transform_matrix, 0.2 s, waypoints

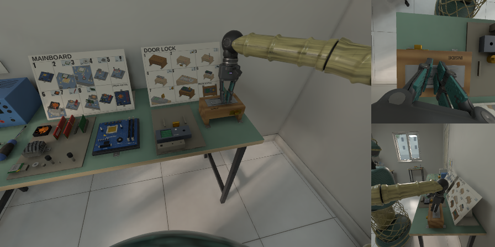R 795 -66 914, -26 -2 -96, -12 99 1, 14. Camera 133 13 1342, 73 12 -68, 16 -99 0
matrix: -0.957 -0.119 -0.263 0.795 -0.117 0.993 -0.025 -0.066 0.264 0.007 -0.964 0.914; gripper: 0.014

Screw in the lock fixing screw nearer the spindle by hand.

matrix: -0.825 -0.520 -0.222 0.798 -0.504 0.854 -0.128 -0.072 0.256 0.006 -0.967 0.910; gripper: 0.000
